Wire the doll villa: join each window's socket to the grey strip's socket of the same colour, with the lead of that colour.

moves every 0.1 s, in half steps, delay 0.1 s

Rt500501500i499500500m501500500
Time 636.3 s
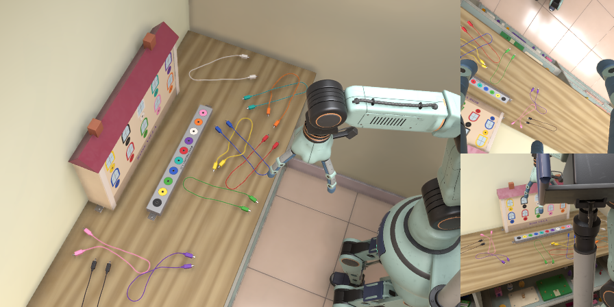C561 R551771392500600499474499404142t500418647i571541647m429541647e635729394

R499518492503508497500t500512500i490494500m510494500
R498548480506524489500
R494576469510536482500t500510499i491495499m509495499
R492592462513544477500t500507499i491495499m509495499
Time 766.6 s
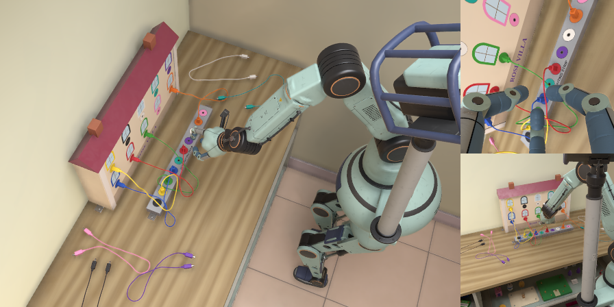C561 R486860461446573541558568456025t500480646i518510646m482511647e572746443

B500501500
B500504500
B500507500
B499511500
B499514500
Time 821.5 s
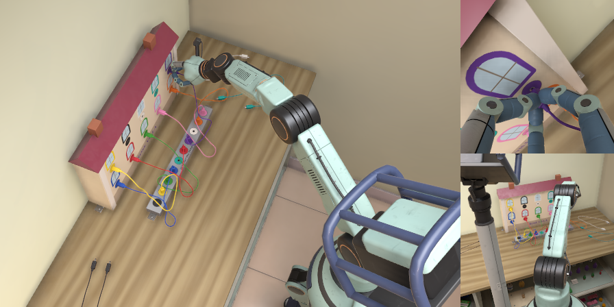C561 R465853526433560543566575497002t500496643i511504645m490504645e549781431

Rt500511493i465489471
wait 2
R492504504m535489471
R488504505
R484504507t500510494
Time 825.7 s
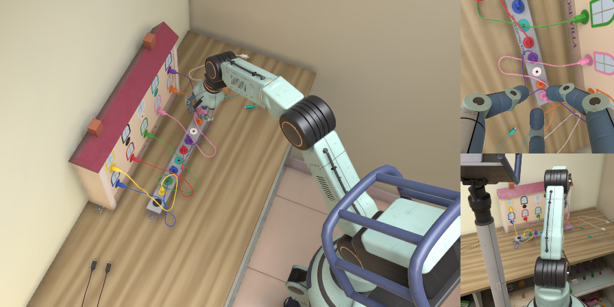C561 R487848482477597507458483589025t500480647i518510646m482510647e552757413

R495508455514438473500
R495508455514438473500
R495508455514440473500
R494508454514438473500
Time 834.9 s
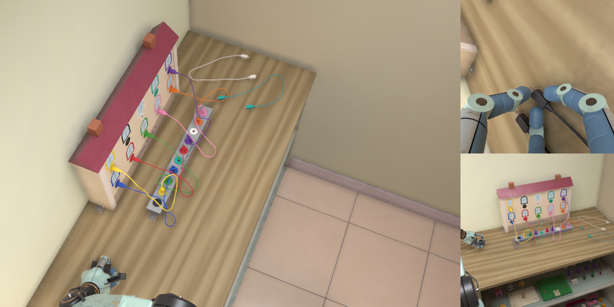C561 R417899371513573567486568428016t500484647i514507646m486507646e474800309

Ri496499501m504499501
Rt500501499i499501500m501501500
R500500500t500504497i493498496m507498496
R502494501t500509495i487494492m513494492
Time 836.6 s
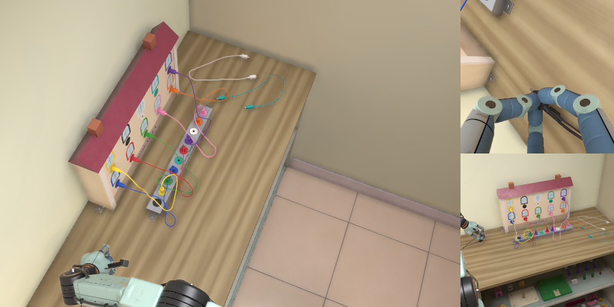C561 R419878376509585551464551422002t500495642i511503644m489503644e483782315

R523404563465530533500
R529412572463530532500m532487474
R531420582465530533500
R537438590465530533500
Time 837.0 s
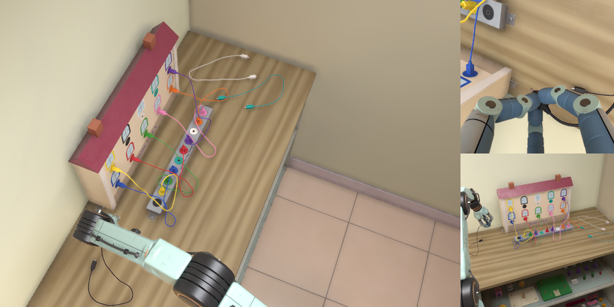C561 R424859391494596527437517424002t500495642i511503644m489503644e495772327

R544460595465530533500
R548494599465530533500
R551524599465530533500i467488473
R553554587464530535500
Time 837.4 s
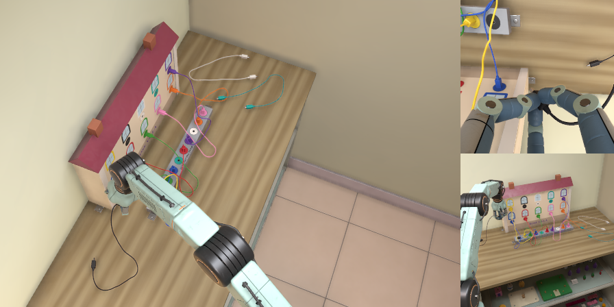C561 R432855409477597507423486437002t500495642i511503644m489503644e503775339

R550574575465530536500m533488473
R548586558468530533500t500516489
R547588544468530530500t500519487i469485474m531485474
R543584527472526528500
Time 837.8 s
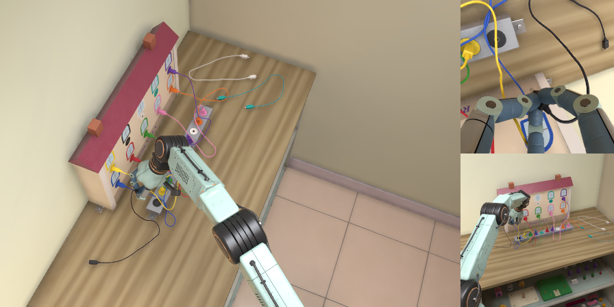C561 R444873424451586489420450467002t500496642i511503644m489504644e515794359

R535572513478520524500
R526554503485514516500
R520540498490508510500
R514526496
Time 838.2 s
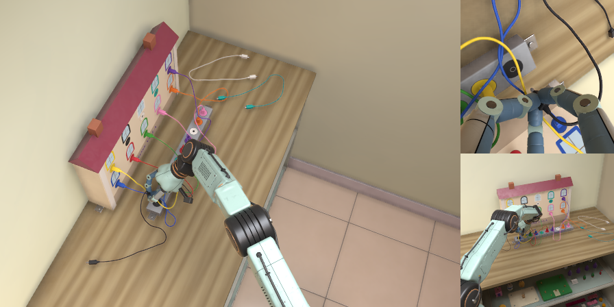C561 R449885426439577485425437483002t500496642i511503644m489503644e520801364

R513516497499502502500
R517508498
R520504498
R517500498
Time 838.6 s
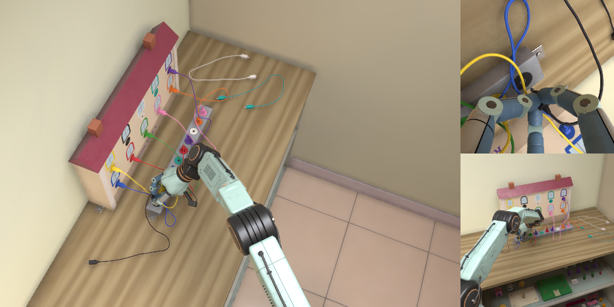C561 R453888426438577485425436484002t500496642i511503644m489503644e522800364

R513500500
R507500501
R503500500
hold
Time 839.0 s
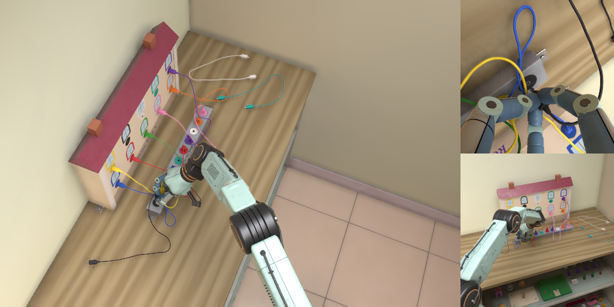C561 R455887426438577485425436484002t500496642i511503644m489503644e522799364

hold
R497502497501500493500
R495504496503500487500
R496506499
R497508500
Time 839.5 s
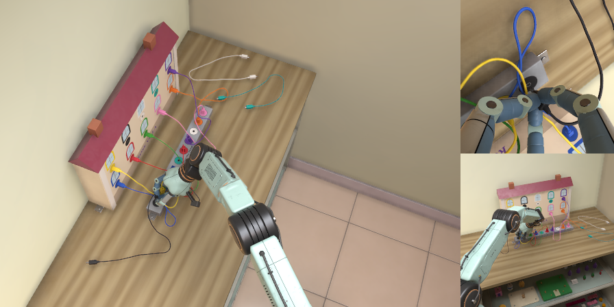C561 R454888425442580486421441483002t500496642i511503644m489503644e521799363

R500508500
R500508500
R500508500
R500506500
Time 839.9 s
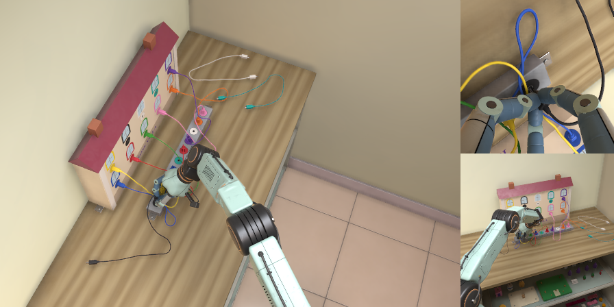C561 R454890425442581486421441483002t500496642i511503644m489503644e521800364

R500508500
R500510500
R500512500
R498512499
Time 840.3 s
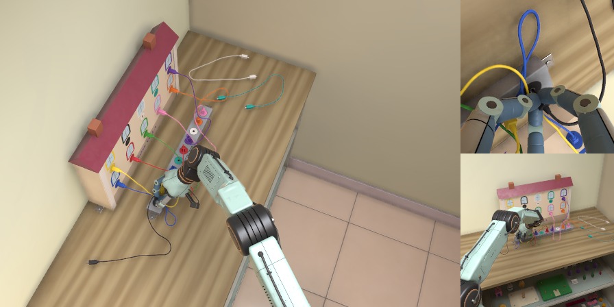C561 R454891426442580486421441483002t500496642i511503644m489504644e521800364

R498510499
hold
hold
R498510499
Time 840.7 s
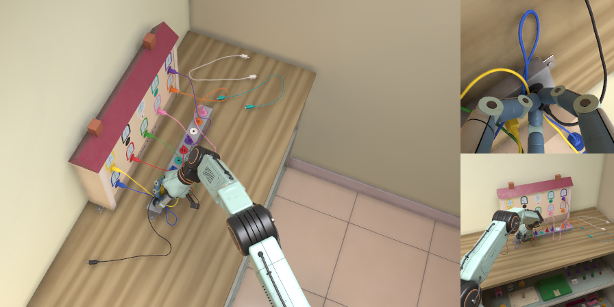C561 R454892426442580486421441483002t500496642i511503644m489504644e521801364

R498514499
R498518499
R498520499
R498520499
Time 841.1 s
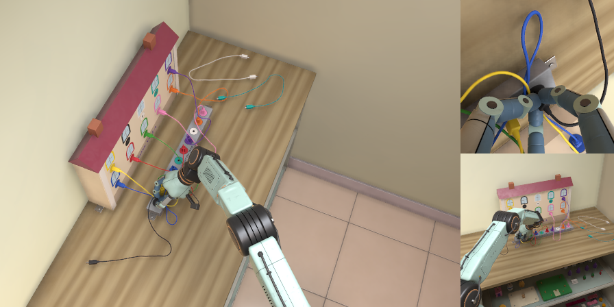C561 R454893426442580487422440483001t500497642i511504644m489504644e521802364

hold
hold
R498510499t500514490i471485478m529485478
R498502499t500502497i484492490m516492490
R498500499t500488503i501502500m499502500
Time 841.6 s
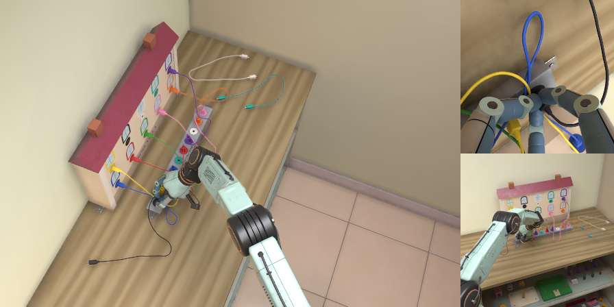C561 R454892426442580486422440483002t500496642i511504645m489504644e521801364

R500498500t500483504i507506502m493506502
Rt500483505i507508502m493507502
R500500500t500483505i507508502m492508503
R503498500t500483505i503503501m492508503
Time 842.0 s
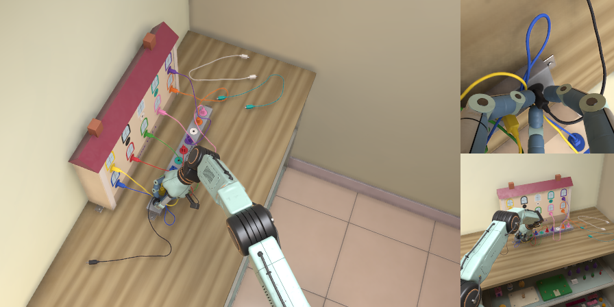C561 R454892426442580486422440483017t500487643i518511647m486507645e520801364

R507492501t500483505m492508503
R513478500t500483505i499499500
R517464498498502499500t500485505
R510456490494508498500t500500501i496497498m502499499
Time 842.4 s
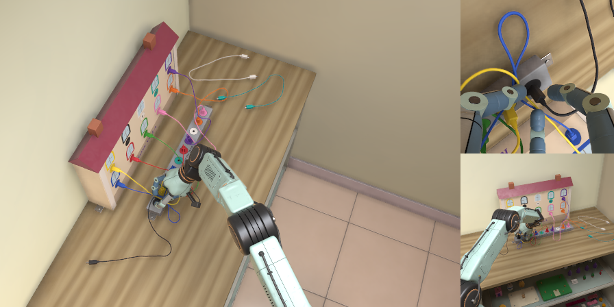C561 R456887425442580486421441484034t500471648i518511647m479514647e522796363

R501458483488516498500t500515495i490494495m512492495
R492464475478528498500t500522492i483490491m520487490
R486472473471538497500t500504498i499499500m501498499
R480478468466546498500t500495502i508505504m493503503
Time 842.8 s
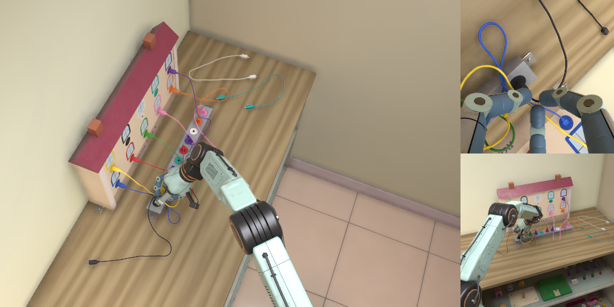C561 R455879421441579486419441508003t500488643i507504641m492504641e522787360

R476482463461550497500m490506505
R472486462458552497500i507504503
R470490460458552497500t500499501
R469496462460552496500
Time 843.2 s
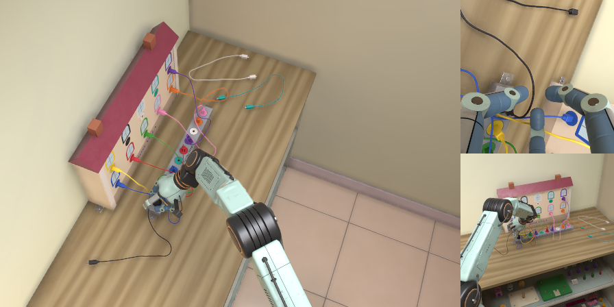C561 R449876412437577486430453554024t500480646i517510647m483510646e519781355

R471496463460550496500
R469498462458550497500
R468500463458550497500
R469504465458550494500
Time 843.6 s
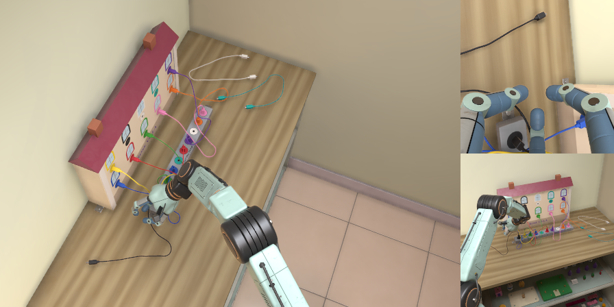C561 R443875405435575487453473584025t500479647i518510647m482510646e517778352

R469504465458548494500
R467504465457550496500
R467506465457550496500
R468508466458548494500
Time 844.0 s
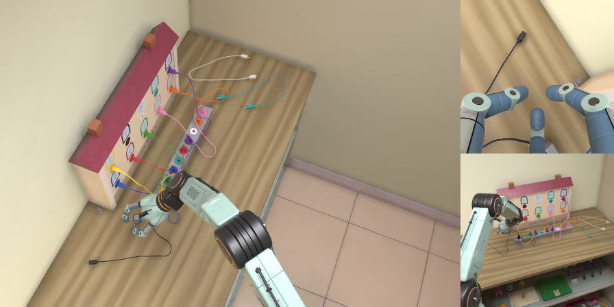C561 R435876397433573488492509599025t500479647i518510647m482510646e512775348

R468510466458548494500
R468512466458550494500
R468514466457550493500
R467514468455548495500
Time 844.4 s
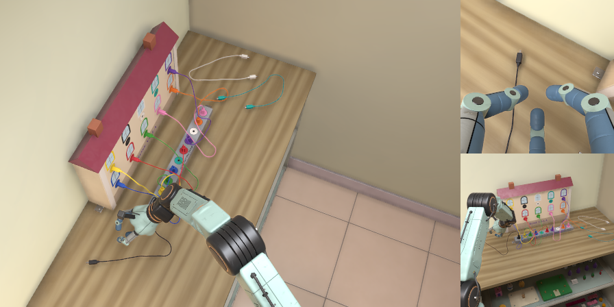C561 R428879389432573489528539588025t500479647i518510647m482510646e508775344

R467516471457550496500
R468518469458548494500
R470520470457548493500
R470524473458548494500
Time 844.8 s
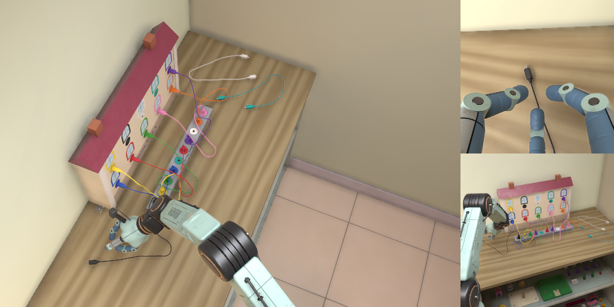C561 R421883383432572490557561555025t500479647i518510647m482510646e504777341

R472526477461546494500
R477524481467538493500
R483522489473532496500
R486522491481524498500
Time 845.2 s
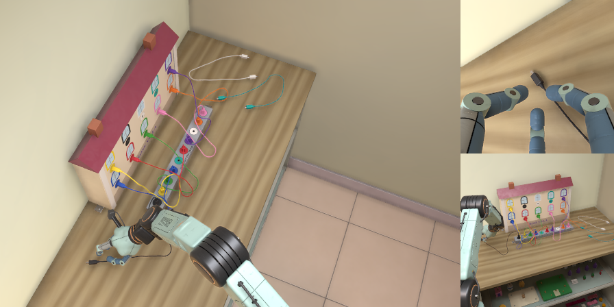C561 R416888379432573491571568519025t500479647i518510647m482510646e500780340

R489520494487516497500
R494512498493508499500
R498506499
hold
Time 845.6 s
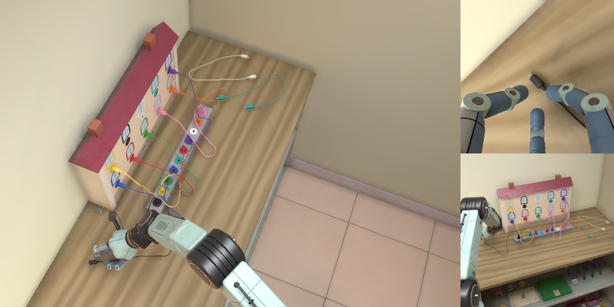C561 R415891378432573492572568509025t500479647i518510647m482510646e499783340

hold
R480510496500502500500
R461520494500504500500
R461526494501504498500
